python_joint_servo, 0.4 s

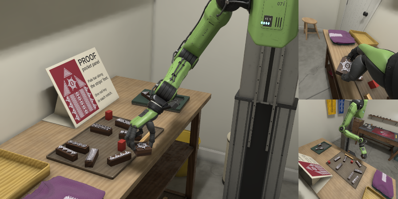R joints -16 31 101 -52 67, 417 -372 109, 18 11 -98, 70 -71 5, 52, tips 15 13 124, 24 80 125, 7 81 125, -10 42 56. Torso joints 873. Base. Camera 1648 150 854, -86 -35 -39, -39 92 3
arm.servo_j([-0.280, 0.540, 1.769, -0.914, 1.161])
arm.gripper.move(0.052)
arm.move_thumb(0.015, 0.013, 0.124)
arm.move_index(0.024, 0.080, 0.125)
arm.move_middle(0.007, 0.081, 0.125)
arm.move_ring(-0.010, 0.042, 0.056)
torso.move(0.873)
base.move(0.000, 0.000, 0.000)

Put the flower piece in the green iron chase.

arm.gripper.move(0.038)
arm.move_thumb(0.016, 0.034, 0.121)
arm.move_index(0.023, 0.069, 0.124)
arm.move_middle(0.006, 0.070, 0.123)
base.move(-0.112, -0.003, 0.045)
